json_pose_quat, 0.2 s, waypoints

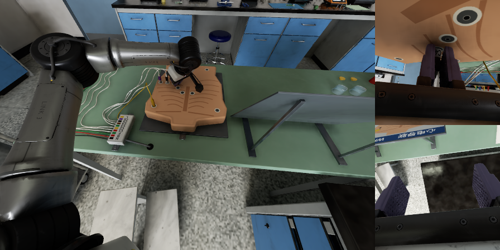R 585 -397 399, 37 21 -91, 50 -87 0, 94. L 597 349 76, 15 49 -86, -96 28 0, 11. Camera 221 40 429, 47 31 -83, 55 -84 0
{"right": {"position": [0.585, -0.397, 0.399], "rotation": [0.057, -0.943, -0.253, -0.210], "gripper": 0.094}, "left": {"position": [0.597, 0.349, 0.076], "rotation": [0.216, -0.578, 0.771, 0.159], "gripper": 0.011}}

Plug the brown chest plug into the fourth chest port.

{"right": {"position": [0.584, -0.397, 0.399], "rotation": [0.056, -0.944, -0.247, -0.210]}, "left": {"position": [0.595, 0.350, 0.075], "rotation": [0.209, -0.580, 0.771, 0.156], "gripper": 0.020}}
